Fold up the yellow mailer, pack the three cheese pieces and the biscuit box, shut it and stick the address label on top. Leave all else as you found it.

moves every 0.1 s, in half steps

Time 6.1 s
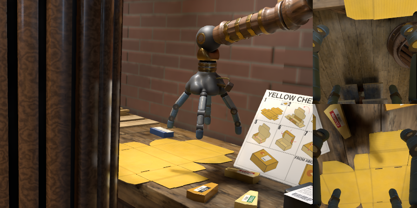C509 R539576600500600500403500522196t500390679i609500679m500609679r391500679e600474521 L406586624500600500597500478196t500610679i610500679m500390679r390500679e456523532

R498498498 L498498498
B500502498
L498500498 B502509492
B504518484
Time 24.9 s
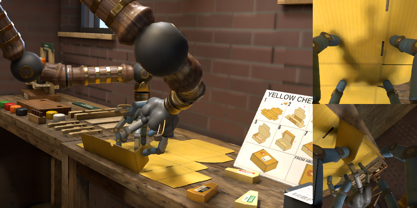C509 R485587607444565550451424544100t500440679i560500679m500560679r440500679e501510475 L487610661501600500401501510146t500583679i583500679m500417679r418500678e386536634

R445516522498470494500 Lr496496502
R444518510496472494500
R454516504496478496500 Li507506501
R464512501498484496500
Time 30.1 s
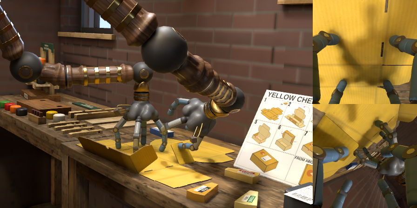C509 R519587636444548567469412537103t500437680i560500679m500560679r440500679e502512511 L487610661500600500401500512145t500582679i585500678m500418678r416500678e386536634

R483532519t500496500 Li492499502
R487530517t500499500
R488528512t500501499 Li491499502
R494512506t500502499 Lr501498501
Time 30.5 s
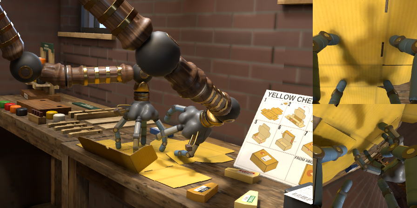C509 R516594639444547568470412536106t500435680i560500679m500560679r440500679e498515517 L487610661500600500401500512146t500582679i585501678m500417679r416500679e386536634

R498486502496502498500t500503499 Li491498502
R502458500492502494500t500503500e525478469 Li490498502
R502436498490500490500e539462459 Lr502497501
R505426484488500490500t500502500e542456448 Li489498502
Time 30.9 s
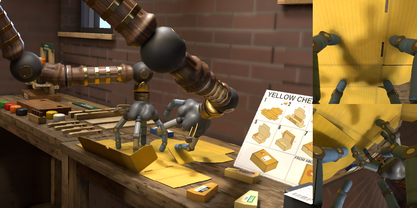C509 R516586639447553566467415541102t500439679i560500679m500560679r440500679e503511510 L487610661500600500401500512146t500582679i585500678m500417679r416500679e386536634

R513428464488500490500e540454443
R520448441488498490500t500501500 Li488498502r503497502
R525478421492498492500
R527500411494498496500e504492434
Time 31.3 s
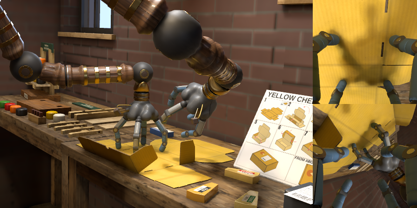C509 R521576627451562561461422548101t500440679i560500679m500560679r440500679e509503495 L487610661500600500401500512146t500582679i585500678m500417679r416500679e386536634

R529512407494498498500e500494440 Li487498502r504497502
R531522411496500498500e494498448
R529536415496500498500e488506458
R529546419496498498500e487512468 Li487498502r506498501
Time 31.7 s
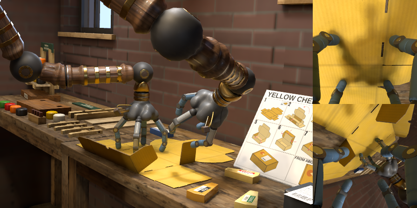C509 R527579609452564560459423550101t500440679i560500679m500560679r440500679e507503481 L487610660500600500401500512146t500582679i584500679m500417679r415500679e386536634

R529550421496498498500e485514475
R527550427e487510480 Li486498502
R524546433498500498500 Lr506498502
R520536445 Li485498502r507497502
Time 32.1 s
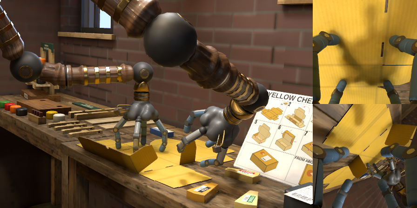C509 R534591590453566559458425551101t500440679i560500679m500560679r440500679e504506475 L487610661500600500401500512146t500582679i585500679m500417679r416500678e386536634

R515524461
R507514478 Li484498502
R502506494 Lr508498502
hold
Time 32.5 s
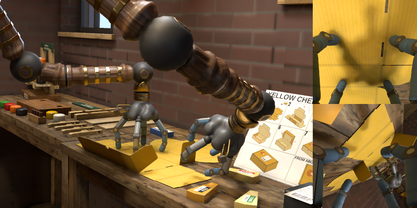C509 R536595584453566558458425551101t500440679i560500679m500560679r440500679e502507474 L487610661500600500401500512146t500582679i585500679m500417679r415500679e386536634

R498500502 Li483498502r509498502
R498500502498500500500
hold
Li482498502r509498502
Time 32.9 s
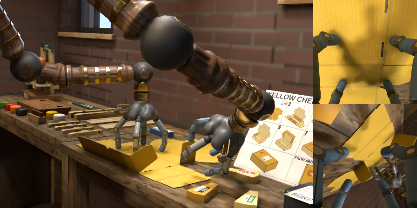C509 R536595584453567558458425552101t500440679i560500679m500560679r440500679e503507474 L487610661500600500401500512146t500582679i585500679m500417679r415500679e386536634

R500508500 Lr510498502
R500524500
R496530504 Li481498501
R490526510e501506518 Lr511497501
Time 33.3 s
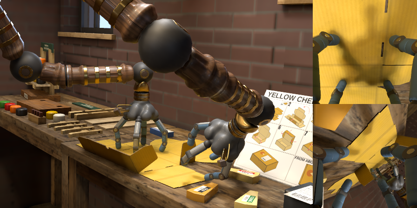C509 R536599584453566558458425552101t500440679i560500679m500560679r440500679e502509477 L487610661500600500401500512146t500582679i584500679m500417679r415500679e386536634

R489516514
R487504518 Lr512497501
R485498517 Li480498501
R487494515
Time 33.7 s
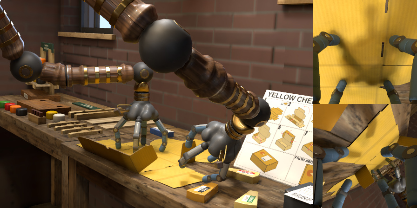C509 R534600586454568557458426553102t500439679i560500679m500560679r440500679e502509477 L487610660500600500401500512146t500582679i584500679m500417679r415500678e386536634

R488490512 Li480497501r513497502
R490484510t500503500 Lr514497502
R490478510t500506499
R488474512t500508499 Lr515497502
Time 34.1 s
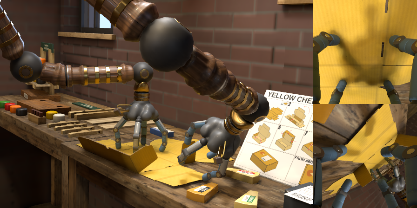C509 R534597587454568557457427553107t500434679i560500679m500560679r440500679e503508476 L487610660500600500401500512146t500582679i584500679m500417679r415500679e386536634

R485472517t500510499 Li479497501
R483472519t500512499
R479470525t500513499e506494500 Lr516497501
R475470529t500514499
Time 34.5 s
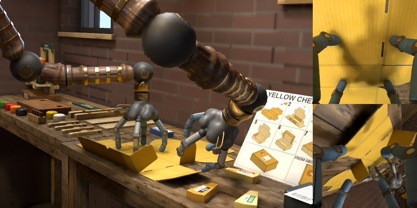C509 R533592588455569556457428554106t500434679i560500679m500560679r440500679e504505473 L487610660500600500401500512146t500582679i584500679m500417679r415500679e386536634

R469472535506498504500t500514498 Lr517497501
R465478539t500513499 Li478497500
R464486543 Lr518497501
R464492543t500499501
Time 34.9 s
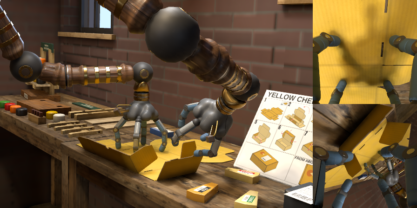C509 R528585595454569556457428554087t500454676i560500679m500560679r440500679e505503473 L487610661500600500401500512146t500582679i581499678m501417679r416500678e386536634

R467500539t500492503e495514516 Li481498501
R473506533508500506500t500488503e491518518 Lr517498502
R483508521508500506500t500484504e489522514 Li486499502m499500501
R490508510506500504500t500481504e490518508 Li487500502
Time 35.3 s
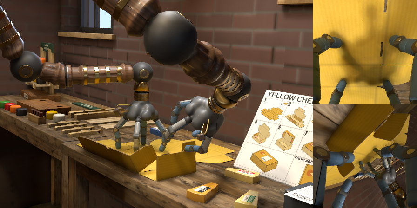C509 R522584601452566558458425551085t500456675i560500679m500560679r440500679e505505476 L487610661500600500401500512146t500583679i577499678m500417679r417499679e386536634

Rt500478505e494510506 Li488500502m499500500
Rt500475505 Li490500502
Rt500473505 Li491500502
Rt500471505 Li492500502r516498501
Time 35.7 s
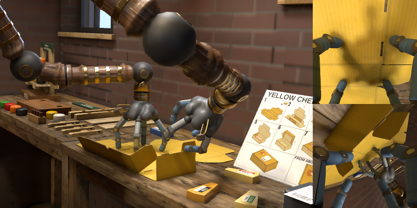C509 R522584601452565559459424550088t500453676i560500679m500560679r440500679e504505476 L487610661500600500401500512146t500583679i577499679m500417679r417500679e386536634

Rt500469504 Li493500502
Rt500467504 Li494500502r516499501
Rt500465504 Li495501502
Rt500464504 Li496501502
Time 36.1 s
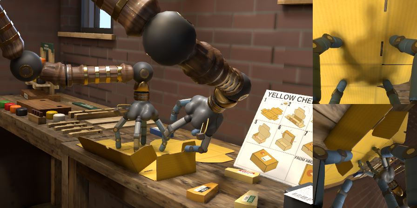C509 R522583601452565559459424550091t500450676i560500679m500560679r440500679e504505476 L487610661500600500401500512146t500583679i578499679m500417679r418500679e386536634

Rt500463503 Li497501502
R500522498t500458502i503500500m500503500r497500500 Li498501502
R504530492t500451500i508500500m500508500r492500500 Li499501502
R507546486504500502500t500442497i514500500m500514500r486500500 Li500501502r515499501
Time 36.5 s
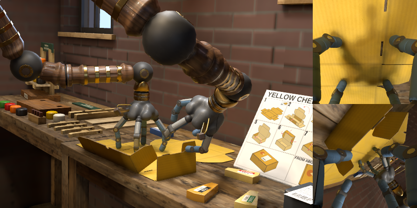C509 R523583601452565559459424551092t500450676i561500679m500561679r439500679e504505475 L487610661501600500401501512146t500583679i578499679m500417679r418500679e386535634

R507564486506500504500t500434496i515500500m500515500r485500500 Li501501502
R504576490508500506500t500430497 Li502501502
R496578500510498508500t500429501i506500500m500506500r494500500 Li503502502r513499501
R486570511510498508500t500424506e477542533 Li505502501r511499500
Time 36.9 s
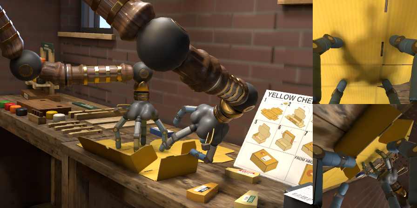C509 R526590597451563561461422549094t500463660i576500679m500576679r424500679e502509477 L487610661501600500401501512146t500583679i576499679m500417679r421500679e387535634

R483554515 Li507502501r509499501
R481540517t500418516 Li508501501
R475526523 Li509501501r507498501
R471512527508498506500 Li510501501r506498501
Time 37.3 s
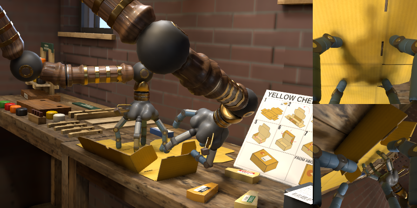C509 R526592597451562561461422549092t500466651i577500679m500577679r423500679e502510478 L487610661501600500401501512146t500583679i577500679m500417679r423500679e387536634

R471496529t500422520 Li511501501r504499501
R479458527510500506500t500495504 Li511501501r502499501
R481442523510500506500t500519505e500494488 Li510501501r499499502
R475436527510500506500t500529506e504492494 Lr497499502
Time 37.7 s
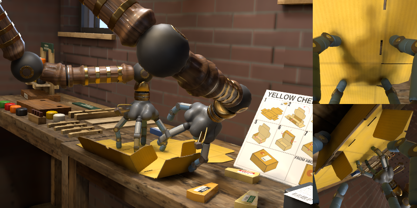C509 R520586604448558563463419545158t500400676i577500679m500577679r423500679e501511478 L487610662500600500401501512146t500583679i580500679m500417679r425500678e386536635

R467440535510500508500t500525503e500498502 Li510501500r496499502
R462452543512500510500t500521501e494508512 Li512501500r495498501
R458466548512500510500t500516500 Li514501500r494498501
R462480545510500510500t500509500 Li515501500r493498501
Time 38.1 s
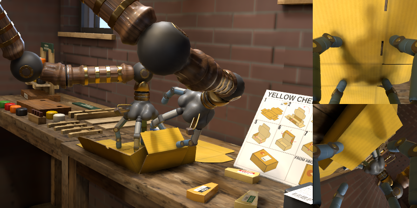C509 R515575610447553566467415541133t500425679i577500679m500577679r423500679e501510478 L487610661501600500401501512146t500583679i578500679m500417679r423500679e386536634

R469488537508500508500 Li516500500r492498501
R483494519t500500501 Li517501499r491498501
R502498494t500497500 Li518501499r490498501
R521504471498500498500t500495500 Lr488498501
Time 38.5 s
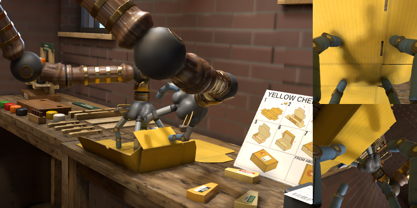C509 R510573616445548568470412537127t500431679i577500679m500577679r423500679e499513479 L487610661501600500401501512146t500583679i581500679m500417679r423500679e386536634

R538508453496500496500t500494500e509484482 Li516500499r487498500
R546510444492500494500t500493500e515476479 Lr487498500
R548514440490500492500t500493500e515474479 Li511500500r486498500
R542514448488500492500t500496500 Li508500500m501500500r486498500
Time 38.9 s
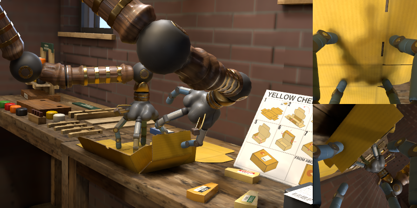C509 R520575604447554566466416542134t500424679i577500679m500577679r423500679e501508474 L487610661501600501401501512146t500582679i590501678m499417679r421500679e386536634

R531512463490500492500t500498500 Li505500501r486498500
R517508477494498494500 Li503500501r485498500
R506504492 Li500499501r484498500
Li498499501
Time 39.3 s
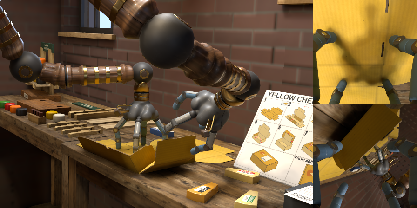C509 R525577598449559563463419545136t500422679i577500679m500577679r423500679e503506472 L487610661501600501401501512146t500582679i592500678m500417679r420500679e385536634

Li496499501r483498499
Li495499501
R500498500498502500500t500505500i495500500m500495500r505500500 L492522500t500496500i494500501m501506500r501499500
R500496500492508502500t500511500i490500500m500490500r510500500 L492504500t500490500i488500501m501511500r511500500
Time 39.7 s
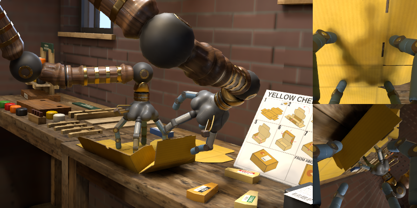C509 R525577598449559563463419546135t500422679i577500679m500577679r423500679e503506472 L487611660501600500401501512146t500582679i591500678m500417678r412499678e385536634

R500492498486512503500t500512500i488500500m500488500r512500500 L490488488500498502500i486500501m500513501r513501501
R500488496482516505500t500511500i488500500m500488500r512500500 L483474463500496500500t500492500i486500500m500513500r513501500
R500484492478522505500t500512500i488500500m500488500r512500500e522462487 L474468435t500497500i488500500m500505500r512500500e475520477
R500482490474524507500t500512500i488500500m500488500r512500500 L465482411i488500500m500505500r511500500
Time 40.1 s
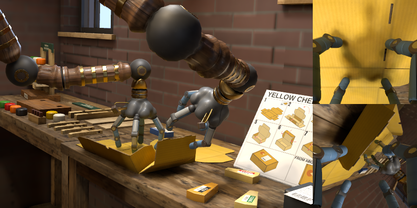C509 R526575597455566560473425561107t500437679i563500679m500563679r437500679e506500468 L484607653500600500400500510122t500572679i575500679m500430679r427500679e381540630

R502482490472524507500t500512500i488500500m500488500r512500500 L465498411t500498500i489500500m500505500r505500500
R504484494472524507500t500512500i487500500m500487500r513500500 L471512429t500496500i495500500r504500500
R504486496472524505500t500513500i487500500m500487500r513500500 L482520457t500495500i496500500
R504486496474524505500t500513500i487500500m500487500r513500500 L491526482t500495500
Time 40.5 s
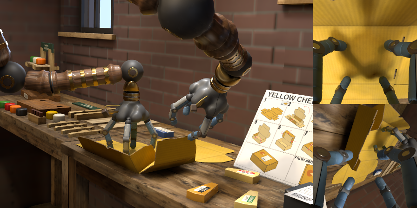C509 R527572595462576553489439579077t500453679i548500679m500548679r452500679e511490466 L478608638501600501401500510114t500568679i566500679m500435679r434500679e375545622

R502486496472524507500t500513500i487500500m500487500r513500500 L496530496i494500500m500506500r506500500
R504486500472524507500t500505499i495500499m500494499r505500499e533446529 L496530500t500488498i481500497m500519497r519500497
R506488508470524503500t500507497i490500496m500490496r510500496 L496532500t500499500i499499500m500499500r500499500
R509496524468520501500t500502500i497500500m500498500r502500500 Li499499501
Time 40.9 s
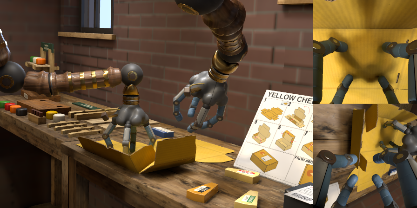C509 R529570594468584543507457590054t500464678i537500678m500537678r463500678e518477471 L478611637500600500401500510098t500563678i562500677m500446677r440500677e375544622

R514504548468514497500t500503501i497500501m500497501r503500501e531470593 Lr495500502
R519516577468508491500i499500502m500499502r501500502e519508623 L496530498t500502501m500488502r494500502
R519524595468502487500t500503499i495500498m500495498r505500498e503534644 Li504499503m500488503r493500503
R518528599467498485500t500512494i482500492m500482492r518500492e490538654 Lm500487503r492499503
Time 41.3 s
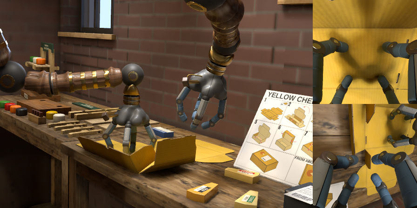C509 R533573608474594523512479597048t500467679i534500679m500534679r466500679e522477496 L478611637500600500401500510103t500564678i562501677m500441677r440501677e375544622

R517528595469498483500t500503499i496500499m500496499r504500499e480530657 Lt500502502i505498503m499486503r491499503
R511540582475498485500t500505498i493500497m500493497r507500497 Li506498503m499486502r490498503
R504552566482498489500t500493504i509500505m500509505r491500505 Lm499486502r489498503
R499550536490498492500i507500503m500507503r493500503 Lt500503501i507498503r488498503
